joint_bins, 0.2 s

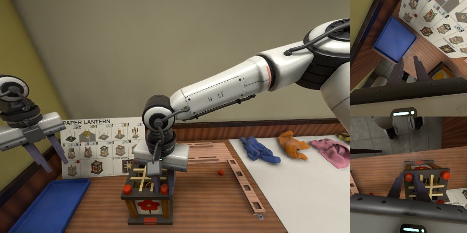R joints 122 19 -116 110 -64 68 105, 382 -54 995, 0 0 -100, 45 89 0, 32. L joints 106 42 -100 78 -79 93 -112, 540 280 1027, -1 0 -100, 55 -84 0, 32. Torso joints 381. Base. Camera 157 -24 1375, 83 -23 -50, -27 -96 0

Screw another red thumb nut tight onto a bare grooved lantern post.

117 132 140 128 119 139 46 63 128 128 128 128 128 128 128 63 128 128 128 128
